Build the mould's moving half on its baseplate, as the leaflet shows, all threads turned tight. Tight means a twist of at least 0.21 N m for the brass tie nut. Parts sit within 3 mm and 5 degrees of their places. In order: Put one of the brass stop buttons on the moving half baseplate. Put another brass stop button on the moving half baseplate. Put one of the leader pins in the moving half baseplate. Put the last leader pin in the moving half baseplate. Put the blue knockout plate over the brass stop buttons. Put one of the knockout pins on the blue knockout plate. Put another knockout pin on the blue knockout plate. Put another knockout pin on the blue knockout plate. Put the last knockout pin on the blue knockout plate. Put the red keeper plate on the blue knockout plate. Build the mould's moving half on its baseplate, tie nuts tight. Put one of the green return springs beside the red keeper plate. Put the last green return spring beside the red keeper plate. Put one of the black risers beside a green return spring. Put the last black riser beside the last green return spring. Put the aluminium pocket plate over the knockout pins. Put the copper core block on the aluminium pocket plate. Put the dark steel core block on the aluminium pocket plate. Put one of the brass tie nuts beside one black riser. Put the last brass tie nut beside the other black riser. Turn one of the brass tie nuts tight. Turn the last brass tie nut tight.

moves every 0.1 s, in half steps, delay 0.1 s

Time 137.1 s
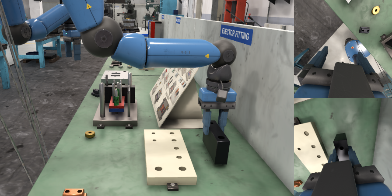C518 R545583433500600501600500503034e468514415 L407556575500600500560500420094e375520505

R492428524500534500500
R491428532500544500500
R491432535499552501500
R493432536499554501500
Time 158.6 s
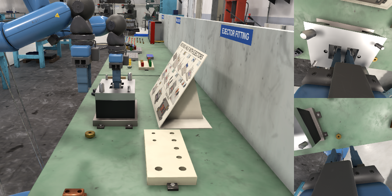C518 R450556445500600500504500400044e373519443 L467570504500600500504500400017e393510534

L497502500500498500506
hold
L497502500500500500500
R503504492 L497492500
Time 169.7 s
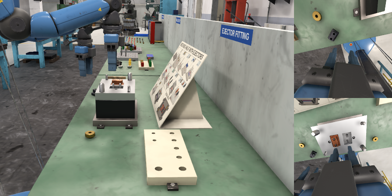C518 R462552500500600500504500400031e394511462 L428573556500600500457499410040e349520550

R443506384 L534548534501542499500
R443516384 L523532522501528499500
R442518385 L511518512501516499500
R442516385 L504506504
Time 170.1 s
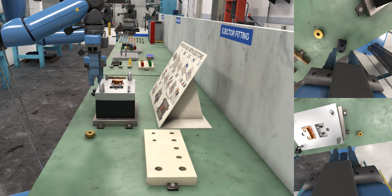C518 R450552475500600500504500400031e378518450 L436584563500600499430499428040e357520551

R446512390
R452512403 L500498500
R463510426
R477506451
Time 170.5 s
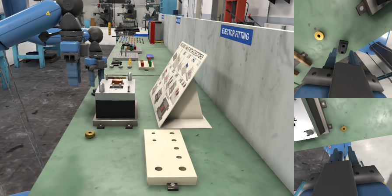C518 R439555452500600500504500400031e363520443 L436585564500600500428500430040e358520551

R489504473
hold
hold
R500500500
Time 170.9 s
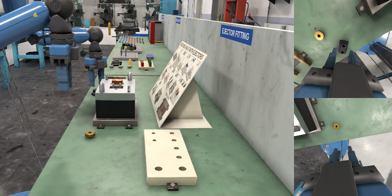C518 R435556445500600500504500400031e359520443 L436585564500600500428500430040e357520551

hold
L500506500
L500516500
L500526500500502500500
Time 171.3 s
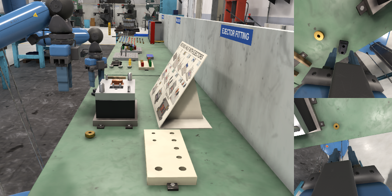C518 R435556445500600500504500400031e359520443 L436586564500600500428500430040e358520551

L499534499
L501532499
L500524500
L499514499
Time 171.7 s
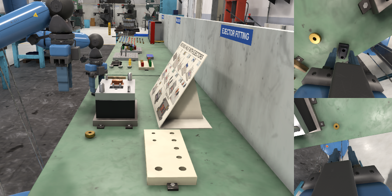C518 R435556445500600500504500400031e359520443 L437593564500600500428500431040e359520551

hold
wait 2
L499498501500500500460
hold
L500500500
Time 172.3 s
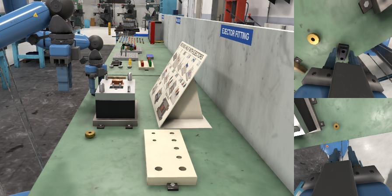C518 R435556445500600500504500400031e359520443 L436594564500600500428500431040e359520551

hold
hold
hold
L501490499
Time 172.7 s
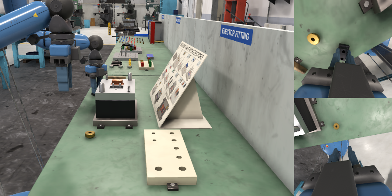C518 R435556445500600500504500400031e359520443 L436594564500600500428500431021e359520551

L502472496500498500500
L508446485500494500500
L516422470500488500500
L524410452500482500500
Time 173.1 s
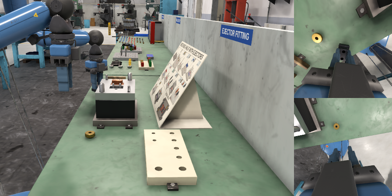C518 R435556445500600500504500400031e359520443 L438586561500600500430500428021e358520551

L530408435500476500500
L535410425500474500500
L538412423499472501500
L541420417499470501500
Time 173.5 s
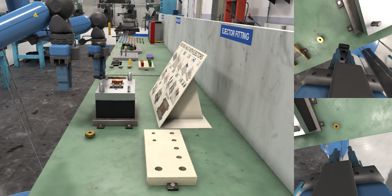C518 R435556445500600500504500400031e359520443 L444567547500600501444501417021e363520550

L544434409500466500500
L547452400500464500500
L549472393499462501500
L551486389499460501500
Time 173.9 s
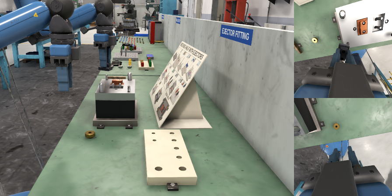C518 R435556445500600500504500400031e359520443 L454554527500600501467501405021e377517546

L552492391499460499500
L547502400499464499500
L538514420499470499500
L527522443499478499500
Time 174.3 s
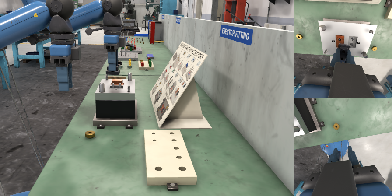C518 R435556445500600500504500400031e359520443 L464554504499600500495500400021e391511536

L517522465499488499500
L509516483500494500500
L502508496
hold
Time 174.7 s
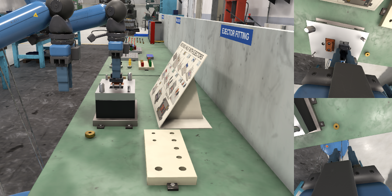C518 R435556445500600500504500400031e359520443 L468559497499600501504501400021e396508531

L500498500499500499500
hold
hold
L500506500
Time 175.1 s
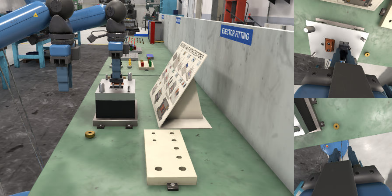C518 R435556445500600500504500400031e359520443 L468559497500600500504500400021e396508531

L500514500
L500518500
L499518499
L499518499
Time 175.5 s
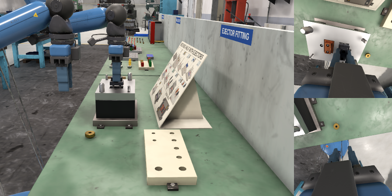C518 R435556445500600500504500400031e359520443 L468562497500600500504500400021e396508531

L499514501
L499508501
hold
R500500500
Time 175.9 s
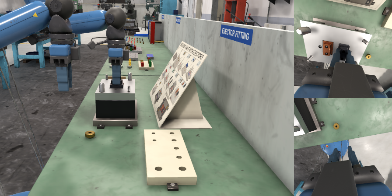C518 R435556445500600500504500400031e359520443 L468564497501600500504500400021e395508531

hold
hold
L501502501
L501500501
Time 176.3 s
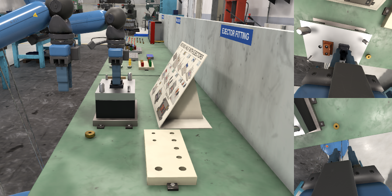C518 R435556445500600500504500400031e359520443 L468564497500600500504500400021e395508531

L500500503
hold
L497500503
L496500501500502500500
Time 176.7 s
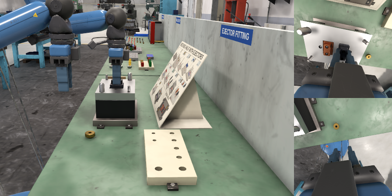C518 R435556445500600500504500400031e359520443 L468564497500600500504500400021e395508531

L496500498
L497500497
L500500497500498500500
L502500496
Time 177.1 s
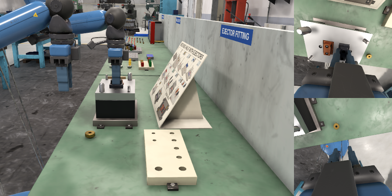C518 R435556445500600500504500400031e359520443 L467564497500600500503500400021e395509531

L503500497
L504498499500502500500
L503496500
L503496503499500499500
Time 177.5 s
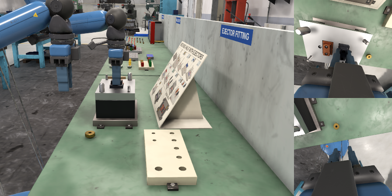C518 R435556445500600500504500400031e359520443 L468565497499600501503501400021e396508531

L501498501
L500500500
L500500500500500500500
hold
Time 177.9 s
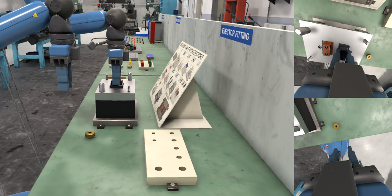C518 R435556445500600500504500400031e359520443 L468565497500600500504500400021e395508531

hold
L500504500
L500510500
L500512500
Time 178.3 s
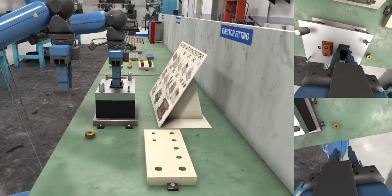C518 R435556445500600500504500400031e359520443 L468566497500600500504500400021e395508531

L500512500
L500506500
hold
hold
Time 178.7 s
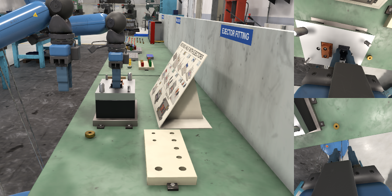C518 R435556445500600500504500400031e359520443 L468568497500600500504500400021e395508531

R500500500500500500517 L500502500500500500510
hold
hold
hold
hold
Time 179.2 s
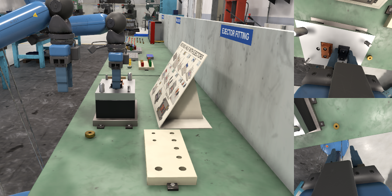C518 R435556445500600500504500400048e359520443 L468568497500600500504500400031e395508531

hold
R504506502500494500500 L499490501
R510520505500484500500 L499472501
R518540508500470500500 L497452508
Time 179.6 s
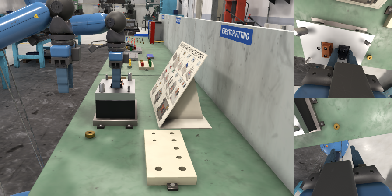C518 R436557445500600500507500400048e359520443 L467566497500600500504500400031e395508531

R529564511500454500500 L492434521
R539580516500442500500 L479438546
R543590521500432500500 L465460578
R542586519501434499500 L459486594
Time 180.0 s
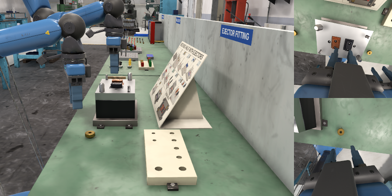C518 R443572448499600500543500410048e363520443 L464554504500600500504500400031e393510534

R535572517501444499500 L459506591
R525554513499458499500 L468514572
R517536506499472499500 L478512547
R511520503501486499500 L487508525
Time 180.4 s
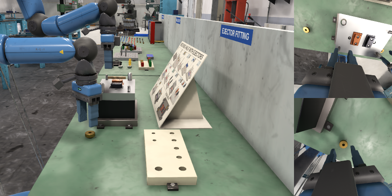C518 R450587451499600499574500433048e370520444 L457555522500600499504499400031e383516542

hold
hold
hold
hold
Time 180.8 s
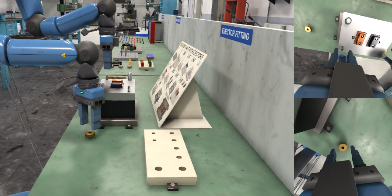C518 R451589451500600500576500436048e372520444 L456556524500600500504500400031e381516544

R499518499
R499538499500498500500
R500538500 L500500500
R500528500
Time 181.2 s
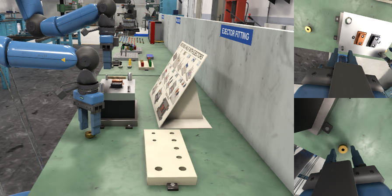C518 R450594451500600500577500436048e372519444 L456556524500600500504500400031e381516544

R500516500
hold
hold
hold
R499500501499500499460 L500500500500500500517
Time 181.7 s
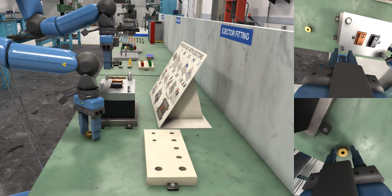C518 R450597451500600500577500436048e373519444 L456556524500600500504500400031e381516544

R500500500499500499460
R500500500500500500460
hold
R500498500500500500463
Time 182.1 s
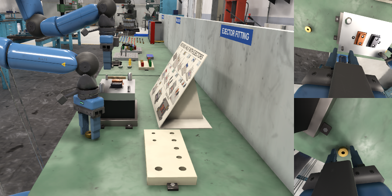C518 R450597451500600500577499436037e373519444 L456556524500600500504500400044e381516544

hold
R499490499 L500502508500496500500
R499472499 L500506521500488500500
R499446496 L501514543500476500500
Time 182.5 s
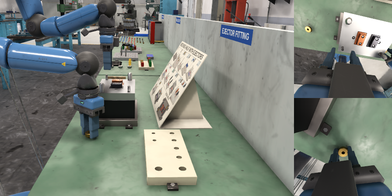C518 R450596451500600500577499436030e373519444 L456556525500600500505500400048e381516544

R498418491 L501524564500464500500
R496398487 L500538581500456500500
R495386483 L501552591501450499500
R494392481 L503560592501448499500
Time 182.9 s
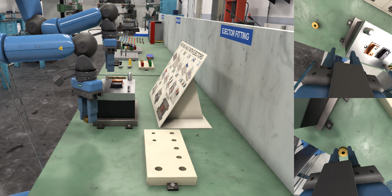C518 R450579449501600500577499436030e370520444 L456561538499600500530500405048e378517548

R495406483 L501566591500450500500
R499428487 L503566589500452500500
R500450492 L503566587501452499500
R500472494 L503560578501456499500
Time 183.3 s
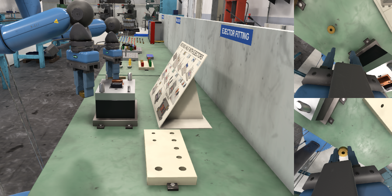C518 R449559446501600500577499436030e371520443 L457576558499600499563500423048e377517552

L502548565501464499500
L502534547501474499500
L501522531501482499500
L499512517500490500500
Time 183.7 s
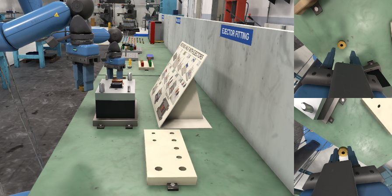C518 R449556445500600500577500436030e372519443 L457587572500600500582500443048e380517556

L500504506
hold
hold
hold
L500510500
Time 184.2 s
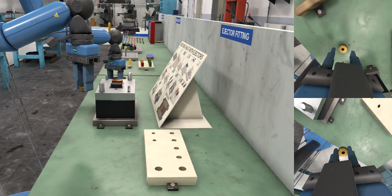C518 R449556445500600500577500436030e372519443 L457588574500600500585500447048e381516557

L500522500
L500530500503500500500
L500532500
L500526500
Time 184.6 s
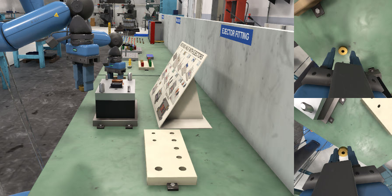C518 R449556445500600500577499436030e372519443 L457593574500600500585500447048e382516557

L500518500
hold
hold
hold
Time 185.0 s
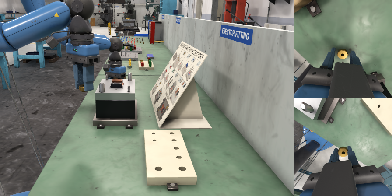C518 R449556445500600500577500436030e372519443 L458597574500600501585501447048e383516557

L499500501500500500460
L500500500500500500460
L500500500500500500460
hold
hold
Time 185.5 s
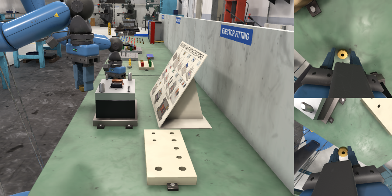C518 R449556445500600500577500436030e372519443 L458597574500600501585501447042e383516557

L499500499500500500466
hold
hold
R503498506500490500500 L499490499500496500500
R511498515500474500500 L499476493500492500500
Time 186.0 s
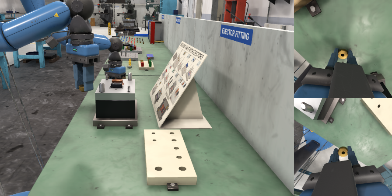C518 R449556445500600500577499436030e372519443 L458597574500600501585501447031e383516557

R521496527500454500500 L500456479500482500500
R531496537500434500500 L498436462500466500500
R536496543501424499500 L497430446499448499500
R536496546501420499500 L495434432499434499500
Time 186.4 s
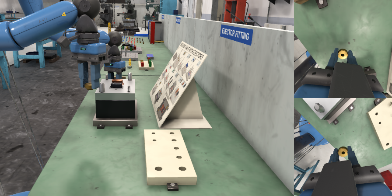C518 R454555450500600499594500465030e377519444 L457588569500600501592500460031e379517555

R536494546500418500500 L495438423500426500500
R537494544500420500500 L495440420499426501500
R537496544501420499500 L495440420497426500500
R536496546501420499500 L495440420500424500500
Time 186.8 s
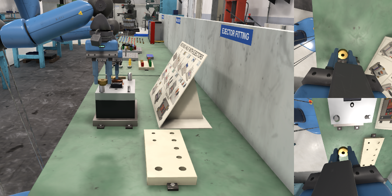C518 R462554460500600500597500525030e386516447 L456574553500600501599499512031e376518551

R536496546500420500500 L495440420500424500500
R536494546500418500500 L495442420497426500500
R536494546501420499500 L495454426497432500500
R536496546501420499500 L496472436500440500500
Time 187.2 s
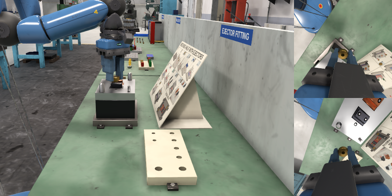C518 R470554470500600500564500577030e394513452 L455561536501600501577499564031e377518547

R536502543501422499500 L497492452500454500500
R533514540501428499500 L497508470499470501500
R524522532500442500500 L499512484499482501500
R516524521499462499500
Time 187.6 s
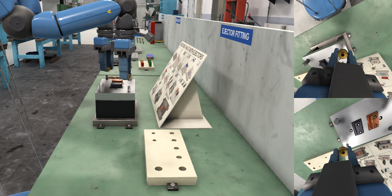C518 R478555480500600501511499599030e402508456 L454558525500600501551500586031e379517544

R508516509500480497500
hold
R497500500
hold
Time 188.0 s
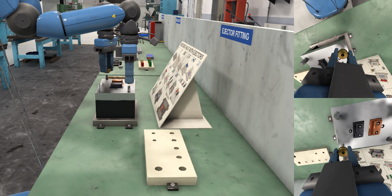C518 R480559483500600501492500600030e404507458 L454559524500600500547500588031e379517544

R500500500
R500504500 L500504500
R500512500 L497512500
R497518500 L497518500
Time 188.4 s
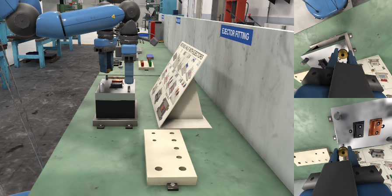C518 R480559483500600501492499600030e404507458 L454560524500600500548500588031e379517544

R497520500 L499520499
R499520499 L499520499
R499520499 L499518499
R500514500500516500500 L500512500499518499500
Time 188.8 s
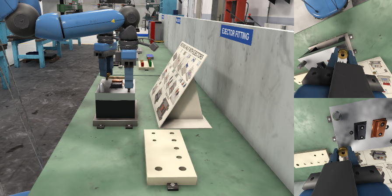C518 R480564483500600501492499600030e404507457 L454564524500600500548500588031e378517544

R500506500501548501500 L500506500499548499500
R499502499501576501500 L500502500500574500500
R499502499501594501500 L500502500500594500500
R497502500501604501500 L500502500500606500500
